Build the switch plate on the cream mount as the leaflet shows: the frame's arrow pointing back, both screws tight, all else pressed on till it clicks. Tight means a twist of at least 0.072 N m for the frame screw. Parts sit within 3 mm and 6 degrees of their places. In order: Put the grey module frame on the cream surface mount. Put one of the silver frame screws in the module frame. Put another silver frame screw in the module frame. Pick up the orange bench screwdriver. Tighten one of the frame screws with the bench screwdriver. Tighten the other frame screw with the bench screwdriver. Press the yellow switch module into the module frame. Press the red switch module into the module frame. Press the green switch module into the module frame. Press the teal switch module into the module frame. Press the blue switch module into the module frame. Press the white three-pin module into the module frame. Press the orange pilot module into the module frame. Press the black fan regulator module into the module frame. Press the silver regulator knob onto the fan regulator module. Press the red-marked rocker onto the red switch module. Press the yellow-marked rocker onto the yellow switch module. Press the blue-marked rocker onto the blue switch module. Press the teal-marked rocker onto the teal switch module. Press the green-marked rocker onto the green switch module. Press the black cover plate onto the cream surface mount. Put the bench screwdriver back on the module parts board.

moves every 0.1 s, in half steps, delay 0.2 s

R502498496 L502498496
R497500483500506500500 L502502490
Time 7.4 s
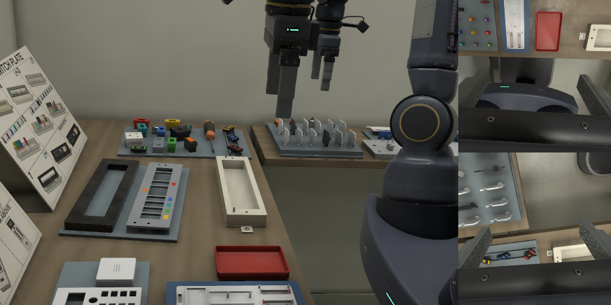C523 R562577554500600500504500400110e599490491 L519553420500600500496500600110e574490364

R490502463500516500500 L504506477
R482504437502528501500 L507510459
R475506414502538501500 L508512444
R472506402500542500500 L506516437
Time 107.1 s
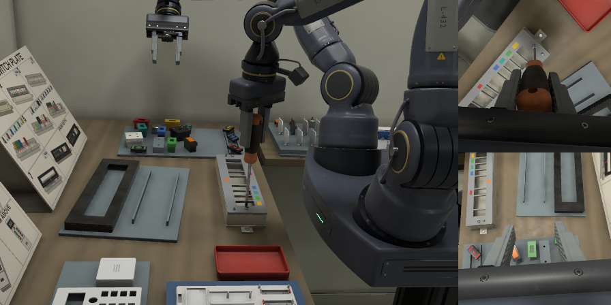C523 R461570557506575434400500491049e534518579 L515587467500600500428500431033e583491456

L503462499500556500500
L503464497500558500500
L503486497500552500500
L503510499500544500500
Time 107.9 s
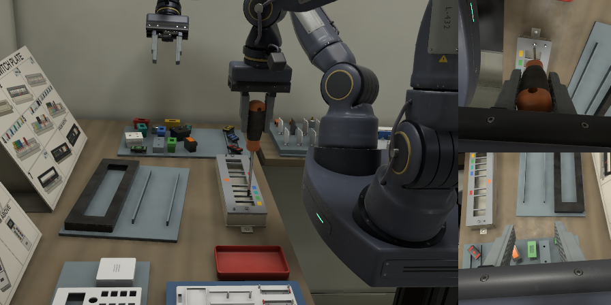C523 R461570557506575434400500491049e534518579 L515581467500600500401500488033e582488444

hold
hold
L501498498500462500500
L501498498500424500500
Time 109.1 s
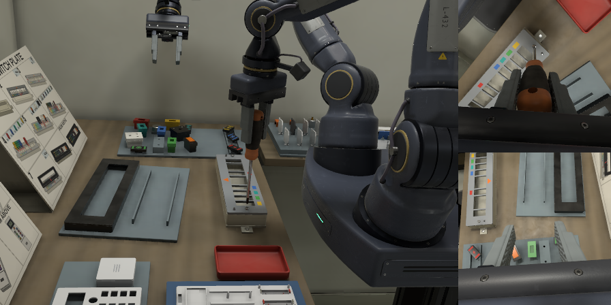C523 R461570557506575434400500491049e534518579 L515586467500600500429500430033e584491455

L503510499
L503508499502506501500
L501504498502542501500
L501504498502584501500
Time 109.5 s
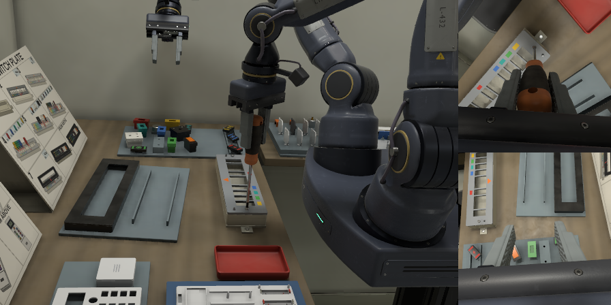C523 R461570557506575434400500491049e534518579 L515588467500600500428500431033e583491456

L501504498502604501500
L503504499502606501500
L503504499502608501500e481492461
L503504499502610501500
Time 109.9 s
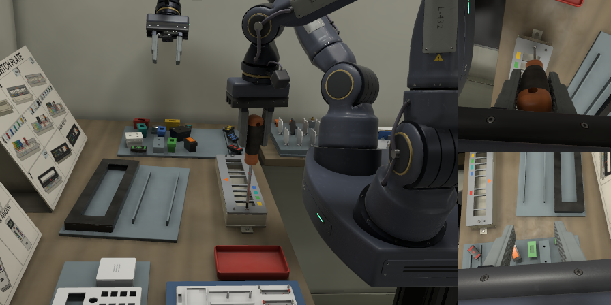C523 R461570557506575434400500491049e534518579 L515588467501600500402500482033e579489449

L503504499502606501500
L503504499502608501500
L503504499502608501500
L503504499502608501500
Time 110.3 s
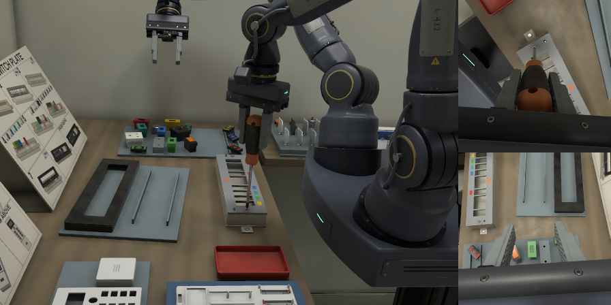C523 R461570557506575434400500491049e534518579 L515588468500600500418500557033e575487440

L503504499502608501500
L503504499500610500500
L503504499500608500500
L503504497502608501500e486502478
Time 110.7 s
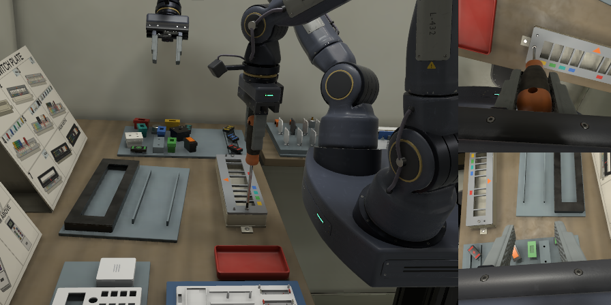C523 R461570557506575434400500491049e534518579 L515588468500600500482500598033e571487433

L503504497502608501500
L503504497500608500500
L502504496500606500500
L502504496500608500500
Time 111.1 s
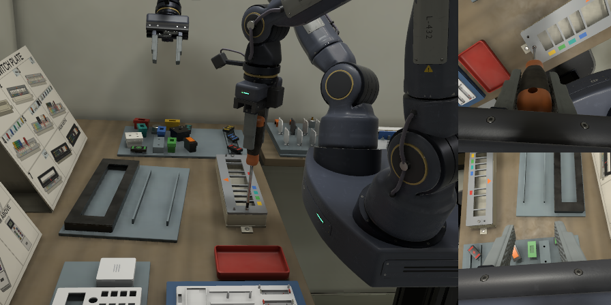C523 R461570557506575434400500491049e534518579 L516588468500600500558500582033e568487428

L502504496500610500500
L502504496500608500500
L502504496500608500500
L502504496500608500500e490504489
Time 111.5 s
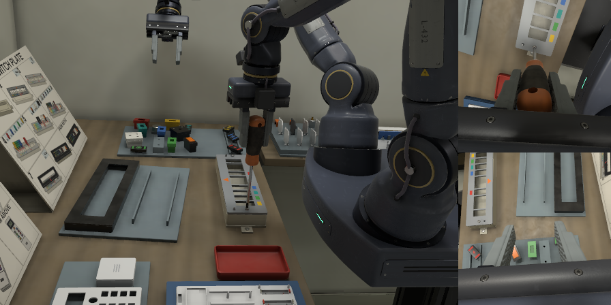C523 R461570557506575434400500491049e534518579 L516588468500600500599500517033e565488423

L502502496500608500500
L502502496499606502500
L502502496499608502500
L502502496500602500500
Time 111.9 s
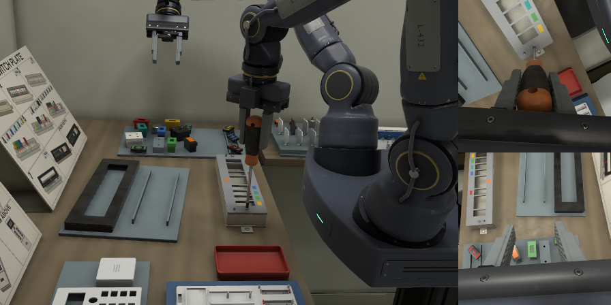C523 R461570557506575434400500491049e534518579 L516588467500600500582500443033e563489420

L502494496500564500500
L502488496500516500500
L503488499499460502500
L503494499499416502500
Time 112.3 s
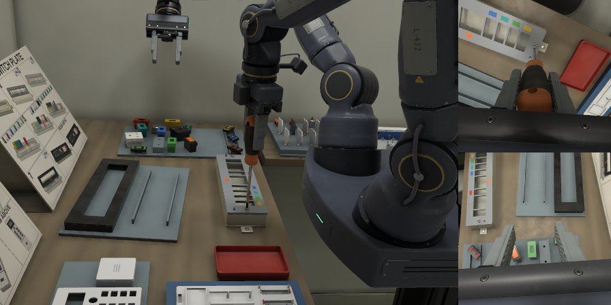C523 R461570557506575434400500491049e534518579 L516588467500600500538500407033e560490416

L503498499500394500500
L503500499502390501500e513494519
L503500499500390500500
L503498499500390500500
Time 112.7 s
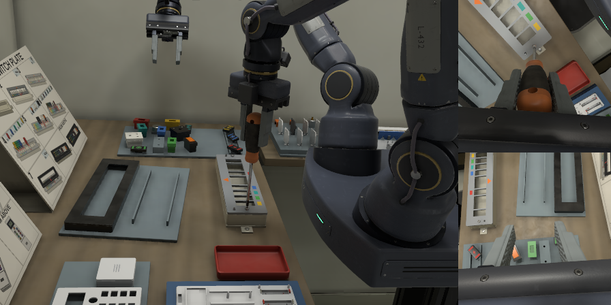C523 R461570557506575434400500491049e534518579 L516587467500600500584500445033e562489418

L503498499500390500500
L503498499500392500500
L503498499500390500500
L503498499500390500500e515496524
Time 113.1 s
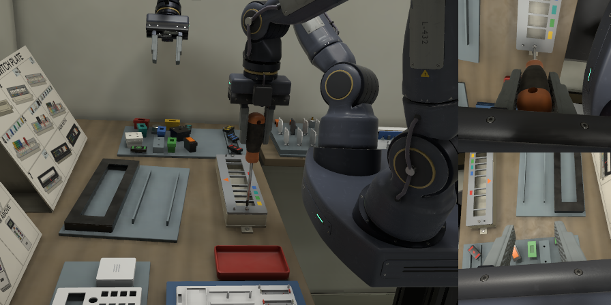C523 R461570557506575434400500491049e534518579 L516587467500600500598500522033e565488421

L503498499500390500500
L503498499500390500500
L501500498502392501500
L501500498502394501500
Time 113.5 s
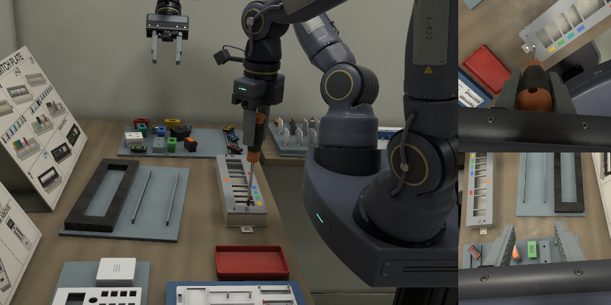C523 R461570557506575434400500491049e534518579 L516587468500600500551500586033e568487426

L501498498500392500500
L501498498500388500500
L501498498500392500500e517500534
L503500499500394500500
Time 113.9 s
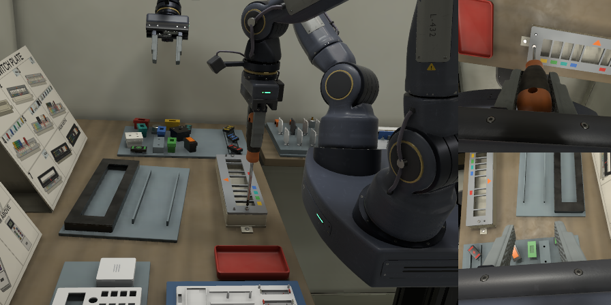C523 R461570557506575434400500491049e534518579 L515587468500600500473500596033e571487430

L503498499500392500500
L501498498500392500500
L501498498500392500500
L501500498500392500500
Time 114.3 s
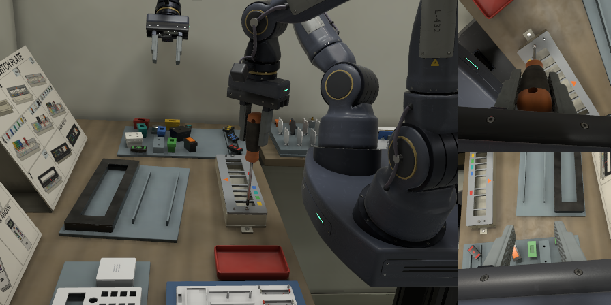C523 R461570557506575434400500491049e534518579 L515587468500600500412500547033e575487437

L502500496500390500500
L502500496499398502500e523510550
L503504497499438502500
L503510499500476500500
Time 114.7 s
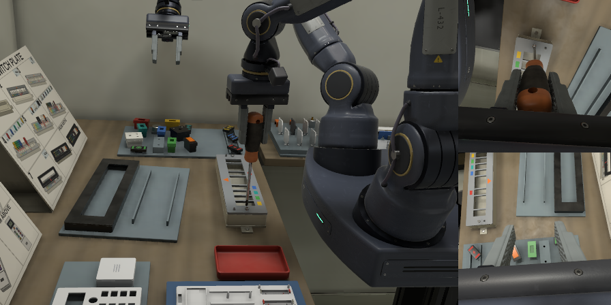C523 R461570557506575434400500491049e534518579 L515587468500600500405500470033e579488445

L502510496
L501506498
hold
L503504499
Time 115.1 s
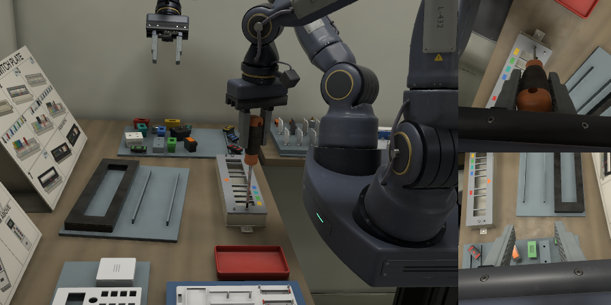C523 R461570557506575434400500491049e534518579 L515588467501600500412501452033e580489450

hold
hold
L501504498502544501500
L503504499502590501500
L503504499502608501500
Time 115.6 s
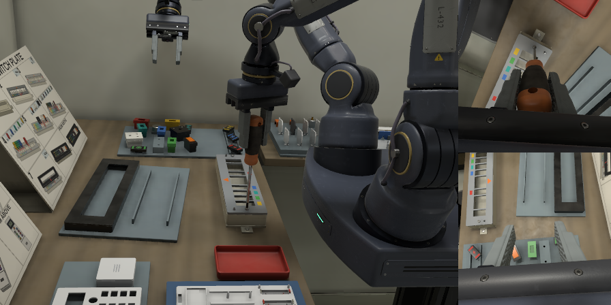C523 R461570557506575434400500491049e534518579 L515588468500600500412500452033e580489450

L503504499502612501500
L503504499502612501500
L503504499502610501500
L503504499502610501500
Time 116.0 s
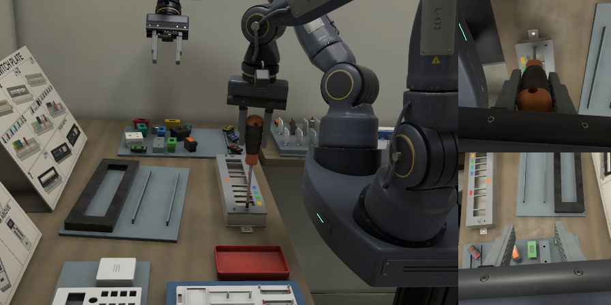C523 R461570557506575434400500491049e534518579 L515588468500600500402500521033e576487441

L503504499502614501500
L503504499502612501500
L503504499502610501500e484502477
L503504499502612501500
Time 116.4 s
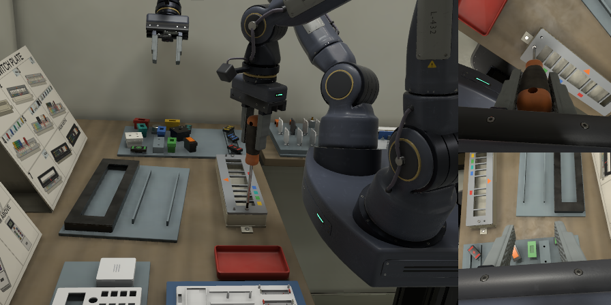C523 R461570557506575434400500491049e534518579 L515588468500600500448500585033e571487433

L503504499500610500500
L503504499500610500500
L503504497502612501500
L502504496502610501500
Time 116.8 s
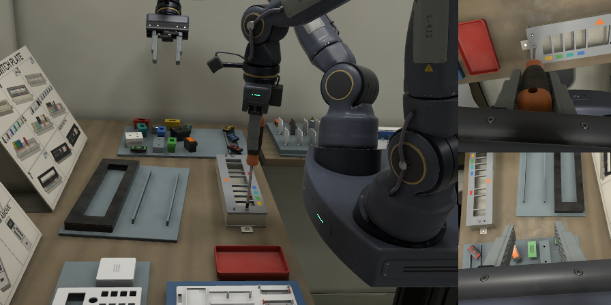C523 R461570557506575434400500491049e534518579 L516588468500600499525501597033e568487428

L502504496500610500500
L501504498500610500500
L502504496500610500500e489504486
L502504496502612501500
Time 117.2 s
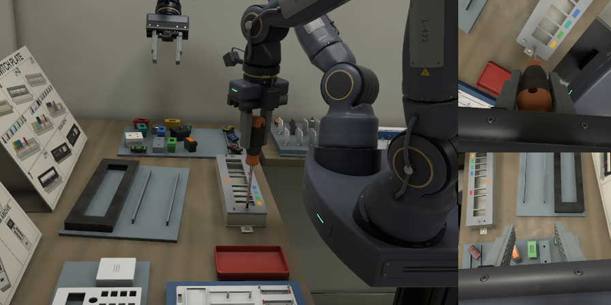C523 R461570557506575434400500491049e534518579 L516588468500600500588500548033e565488423

L503504497502612501500
L502504496500612500500
L501504498500610500500
L501504498500610500500
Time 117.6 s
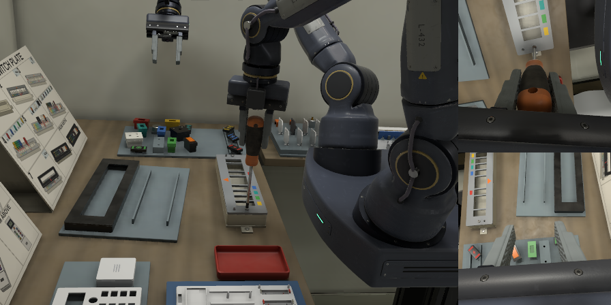C523 R461570557506575434400500491049e534518579 L516588467500600500596500471033e563489420

L501502498502606501500
L502496496502566501500
L503488497501518503500
L503488499499462502500
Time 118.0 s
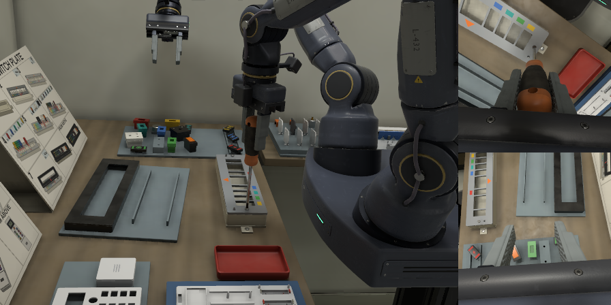C523 R461570557506575434400500491049e534518579 L515588467501600500547500412033e559490416

L503494499500416500500e512492517
L503498499500394500500
L503498499500392500500
L503498499500394500500
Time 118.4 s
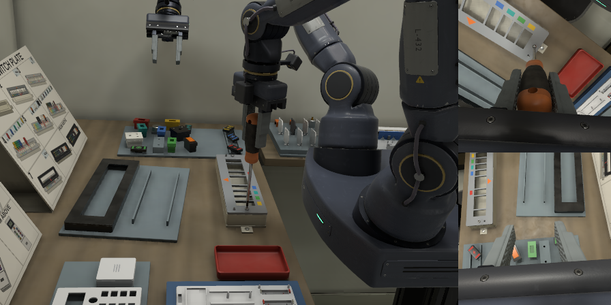C523 R461570557506575434400500491049e534518579 L516587467500600500564500423033e561489417

L503498499500390500500
L503500499500390500500
L503500499500392500500
L503498499500394500500
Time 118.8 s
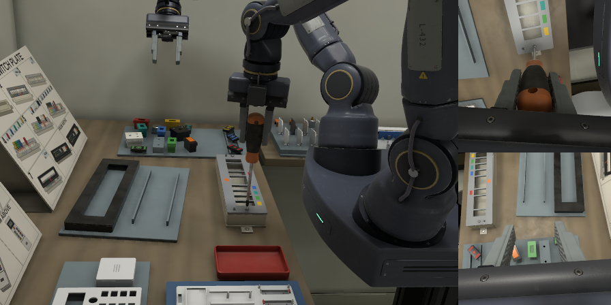C523 R461570557506575434400500491049e534518579 L516587467500600500600500493033e564488420

L503498499500392500500e516496523
L503498499500392500500
L502498501500390500500
L501498498500390500500
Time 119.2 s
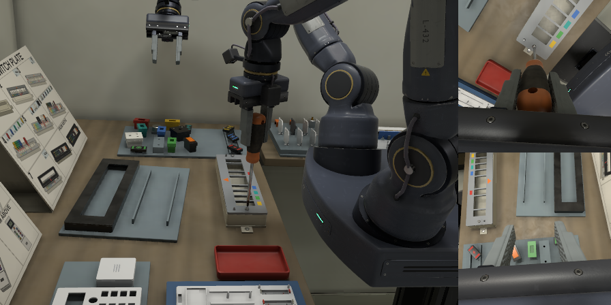C523 R461570557506575434400500491049e534518579 L516587468500600500575500566033e566488423

L501500498500390500500
L501500498502390501500
L501498498499392502500
L501498498500392500500e518498532
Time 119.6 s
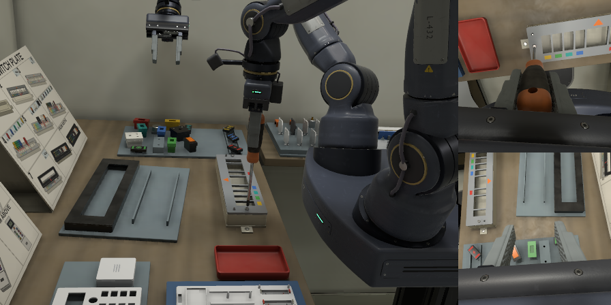C523 R461570557506575434400500491049e534518579 L516587468500600500503500600033e569487428

L503498499500390500500
L501498498500392500500
L502500496500392500500
L502500496500390500500
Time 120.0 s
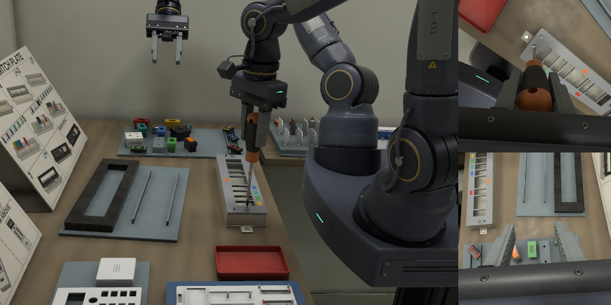C523 R461570557506575434400500491049e534518579 L515587468500600500430500571033e573487434

L503498499499392502500
L501498498499392502500
L502500496502398501500
L502504496502436501500
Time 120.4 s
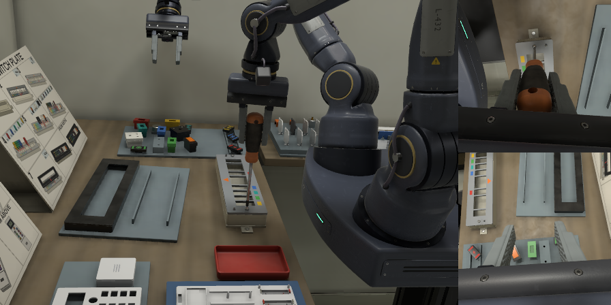C523 R461570557506575434400500491049e534518579 L515587468500600500400500509033e576487441

L503510499500476500500
L503510499
L501506498
hold
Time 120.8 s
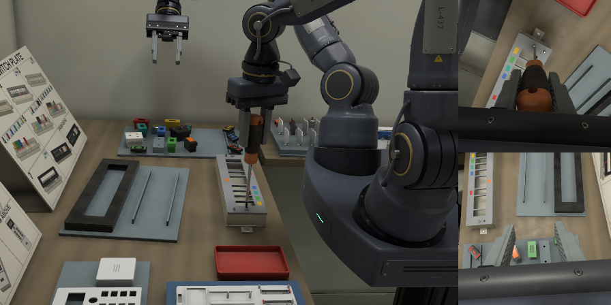C523 R461570557506575434400500491049e534518579 L515588468500600500412500452033e579488446

hold
L503504499499546502500
L503504499499590502500
L501504498502608501500
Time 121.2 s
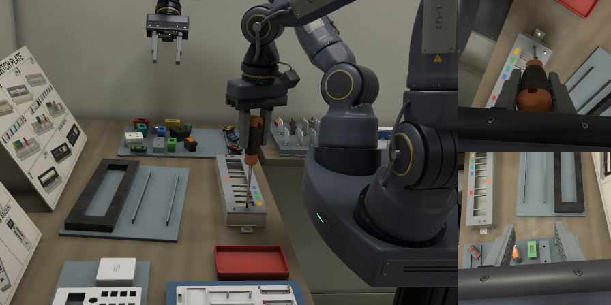C523 R461570557506575434400500491049e534518579 L515588468501600500412500452033e578488447

L501504498502610501500
L501504498502614501500e482498468
L503504499502614501500
L503504499502610501500
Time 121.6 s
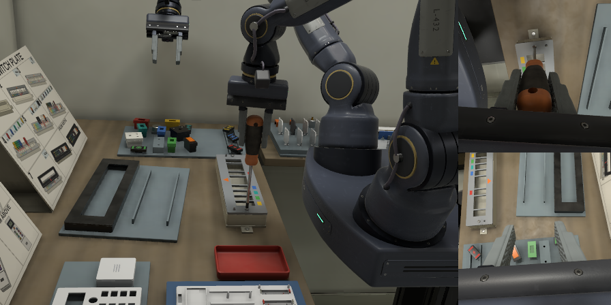C523 R461570557506575434400500491049e534518579 L515588468500600500402501520033e574487439

L503504499502612501500
L503504499502612501500
L503504499502612501500
L503504497502614501500
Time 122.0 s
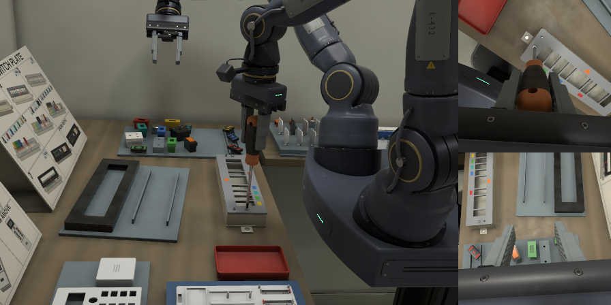C523 R461570557506575434400500491049e534518579 L515589468501600499447501585033e571487433

L503504497502612501500
L503504497502612501500
L503504499502610501500
L503504499502612501500
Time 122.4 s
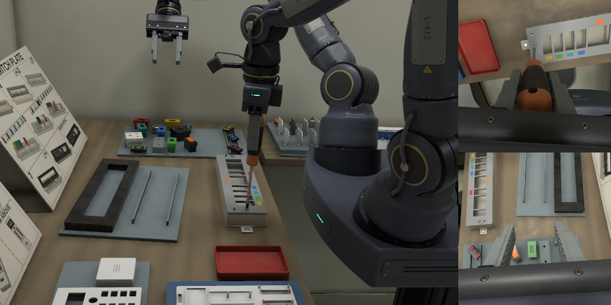C523 R461570557506575434400500491049e534518579 L516589468500600499526500597033e567487427

L501504498502612501500e489502486
L501504498502610501500
L503504499502610501500
L503504499502612501500
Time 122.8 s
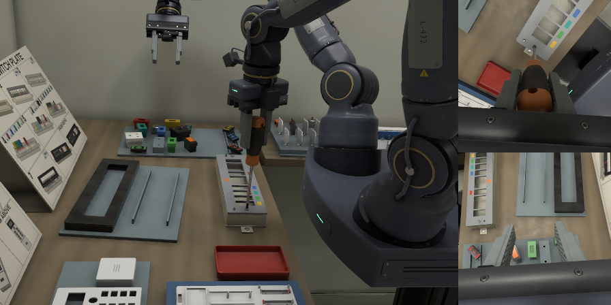C523 R461570557506575434400500491049e534518579 L516589468500600500587500548033e564488423

L502504496502614501500
L502504496502612501500
L501504498500610500500
L501504498500610500500
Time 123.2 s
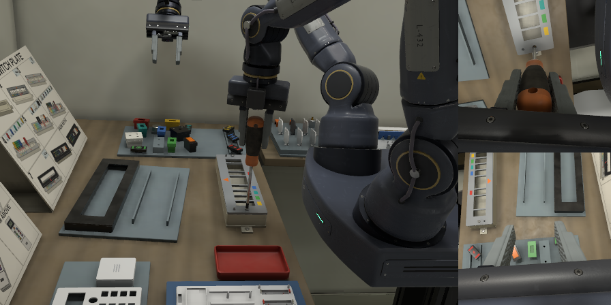C523 R461570557506575434400500491049e534518579 L516589467500600500596500471033e562489419

L501502498500606500500
L502496496502566501500
L503488497502518501500
L503488499500462500500
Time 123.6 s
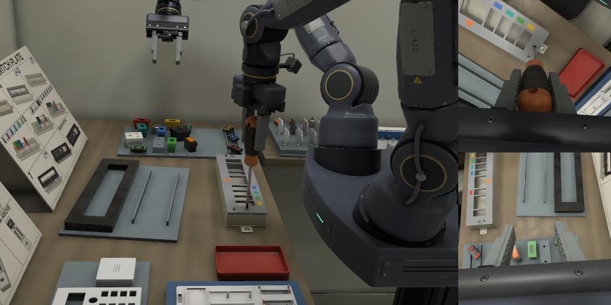C523 R461570557506575434400500491049e534518579 L515589467500600500547500412033e558490415

L503494499500416500500e514494517
L503498499500396500500
L503498499499392502500
L503498499500392500500
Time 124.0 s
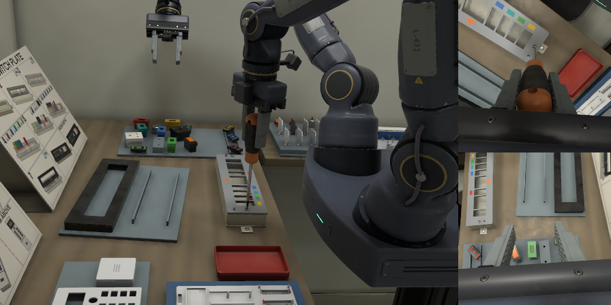C523 R461570557506575434400500491049e534518579 L516587467500600500564500423033e560490416

L503500499500392500500
L503498499500390500500
L503498499500392500500
L503498499500390500500
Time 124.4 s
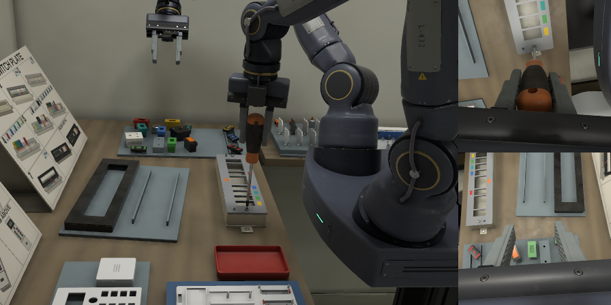C523 R461570557506575434400500491049e534518579 L516587468500600500600500493033e563489419

L503500499500390500500
L503500499500392500500e514496522
L503498499500390500500
L500498500502392501500
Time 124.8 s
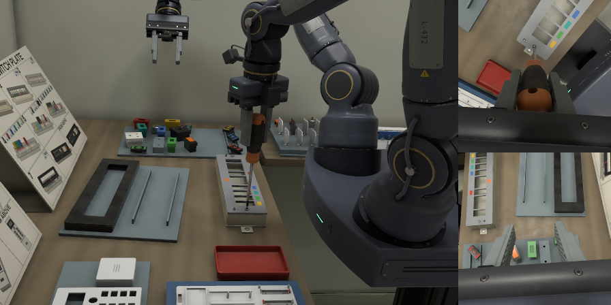C523 R461570557506575434400500491049e534518579 L516587468500600500575500566033e565488422

L501498498502390501500
L501500498500392500500
L503498499500392500500
L501498498500390500500e516498532
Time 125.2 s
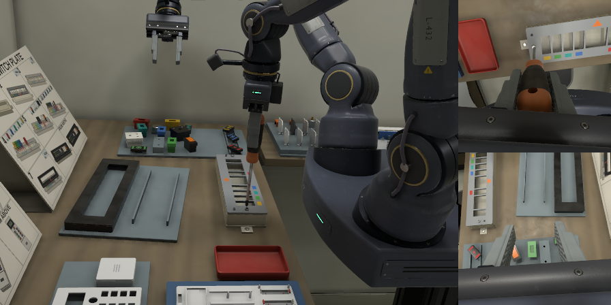C523 R461570557506575434400500491049e534518579 L515587468500600500503500600033e568487426

L501498498500394500500
L501500498500392500500
L502500496500392500500
L503498497500390500500
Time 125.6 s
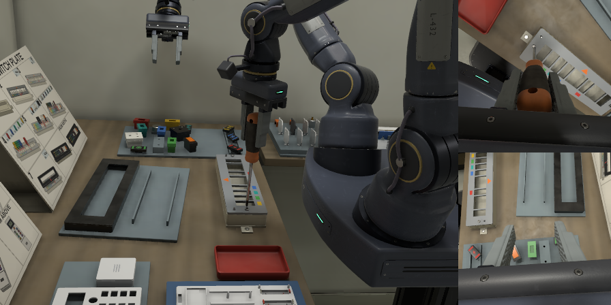C523 R461570557506575434400500491049e534518579 L515587468500600500430500571033e572487432

L503498497500390500500
L501498498499390502500
L501500498499400502500
L501504498500436500500
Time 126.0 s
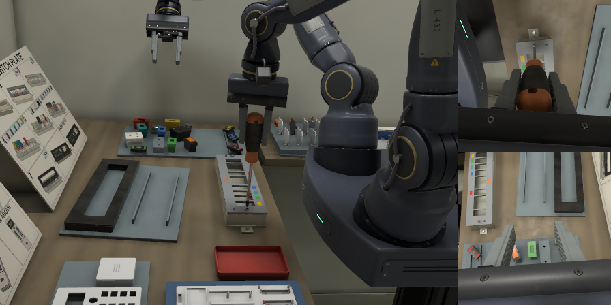C523 R461570557506575434400500491049e534518579 L515587468500600500400500498033e575487439

L503510497
L502510496
L501506498
L503504499
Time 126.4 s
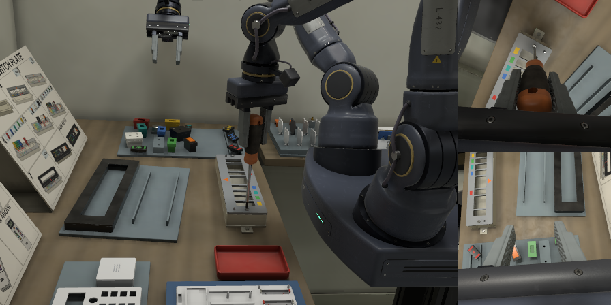C523 R461570557506575434400500491049e534518579 L515588468500600500412500452033e577488444

L503504499501500503500
hold
hold
hold
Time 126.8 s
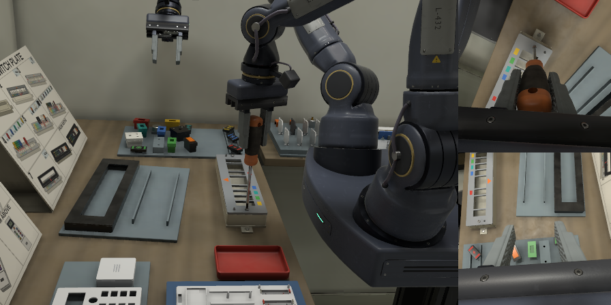C523 R461570557506575434400500491049e534518579 L515589468500600500412500452033e577488444

L501504498500540500500
L501504498502578501500
L503504499502594501500
L503504499501592503500
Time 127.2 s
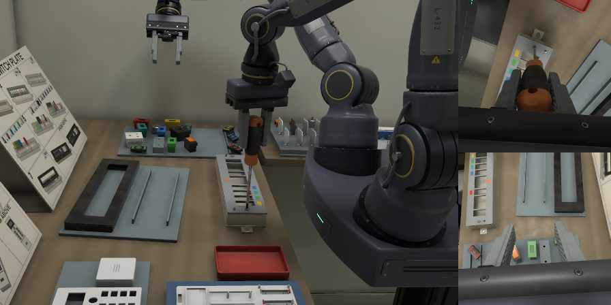C523 R461570557506575434400500491049e534518579 L515589468501600499405500470033e576488443

L503504499501580503500
L501504498502564501500
L501504498502558501500
L503504499502554501500
